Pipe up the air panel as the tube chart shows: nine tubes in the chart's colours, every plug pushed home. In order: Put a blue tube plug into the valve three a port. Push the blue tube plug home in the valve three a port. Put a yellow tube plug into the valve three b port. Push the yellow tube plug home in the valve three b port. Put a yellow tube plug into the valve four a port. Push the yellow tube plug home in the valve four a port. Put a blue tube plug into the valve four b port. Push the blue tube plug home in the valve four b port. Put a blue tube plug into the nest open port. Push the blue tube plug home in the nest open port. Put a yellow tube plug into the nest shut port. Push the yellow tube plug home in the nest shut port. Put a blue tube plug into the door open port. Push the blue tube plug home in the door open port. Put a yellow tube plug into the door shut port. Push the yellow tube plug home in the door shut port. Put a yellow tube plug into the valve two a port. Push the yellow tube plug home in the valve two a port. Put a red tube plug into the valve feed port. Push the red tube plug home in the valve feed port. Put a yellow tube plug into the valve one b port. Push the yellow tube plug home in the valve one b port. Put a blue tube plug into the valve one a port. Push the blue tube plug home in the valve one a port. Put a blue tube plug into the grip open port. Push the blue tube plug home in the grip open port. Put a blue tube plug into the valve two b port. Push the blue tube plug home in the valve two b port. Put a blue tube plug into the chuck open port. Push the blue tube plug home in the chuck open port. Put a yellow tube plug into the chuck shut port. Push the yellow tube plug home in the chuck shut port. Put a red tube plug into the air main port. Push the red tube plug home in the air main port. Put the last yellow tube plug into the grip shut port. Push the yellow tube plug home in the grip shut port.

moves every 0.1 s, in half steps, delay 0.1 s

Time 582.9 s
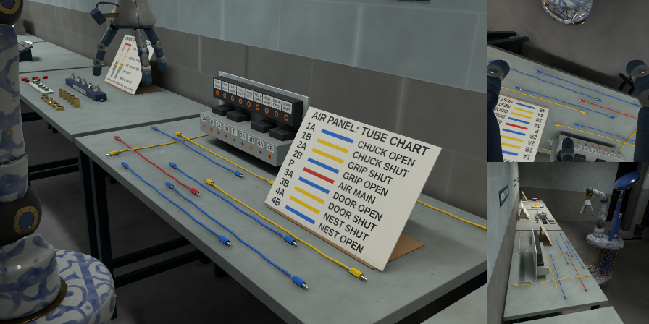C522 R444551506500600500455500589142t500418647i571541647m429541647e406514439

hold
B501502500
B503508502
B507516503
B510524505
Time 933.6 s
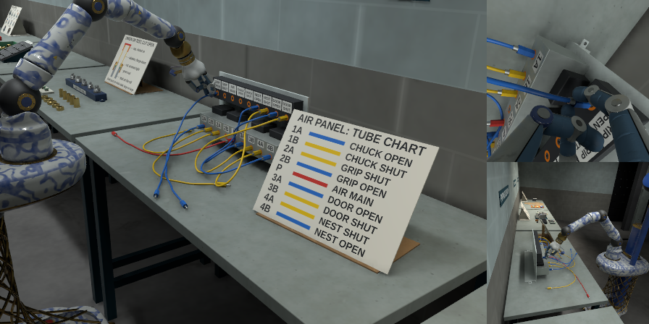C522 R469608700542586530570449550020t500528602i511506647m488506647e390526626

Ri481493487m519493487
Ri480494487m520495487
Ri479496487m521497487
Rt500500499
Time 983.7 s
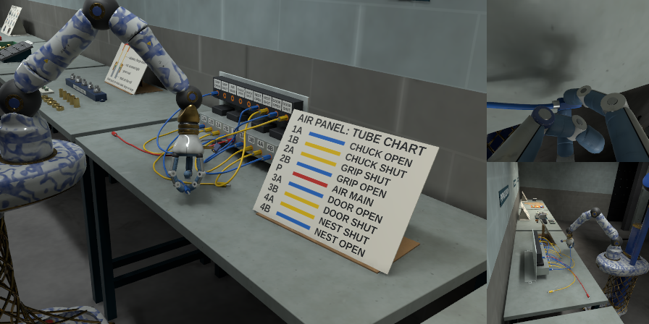C522 R464642567501593464503464407018t500528601i508498641m485504645e405527593

R477458544510428503500
R474456553508426504500
R472454560504424501500
R474454560501426497500
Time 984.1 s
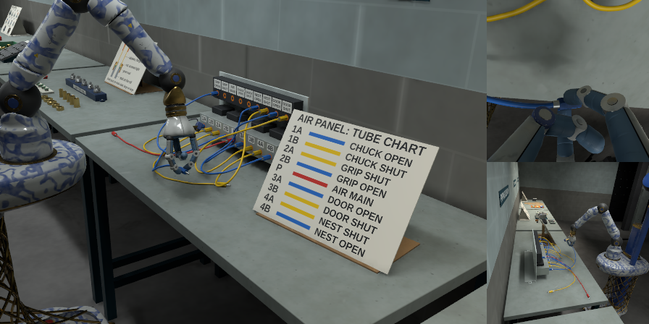C522 R459630578516595474552469421018t500528601i508499641m485504646e388514589

R474454560499426496500
R475452564497430497500
R476444576497444499500
R478436590500460500500
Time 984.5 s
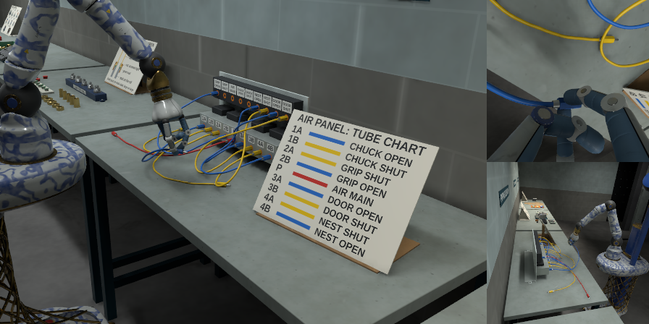C522 R454622590529594483582466453018t500528601i508499641m485503646e377509589

R482432600503468501500
R485432605503468501500
R497438607501466502500
R508444609501462502500
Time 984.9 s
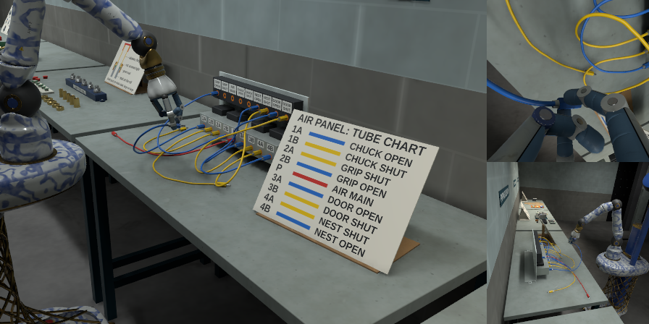C522 R450608610534594491591465477018t500528601i508499641m485503646e366506591

R527454609501458502500
R542464610501454502500
R556476607503450501500e573522509
R565484602502448499500
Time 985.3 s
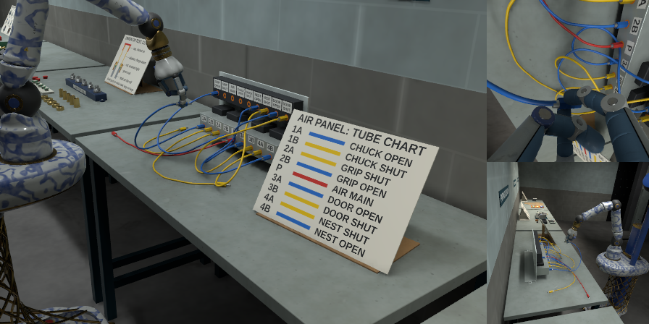C522 R455598633534594501594466505018t500528601i508499641m485503646e370507594

R577492594501450502500
R586500591499452504500
R594512582499454504500
R595524573499456504500
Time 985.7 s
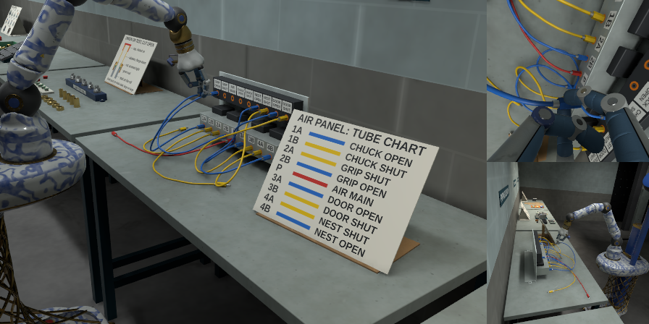C522 R472596656528595513585470542018t500528601i508499641m485503646e396520599

R582540558501472502500
R565554547
R543546532
R527530516
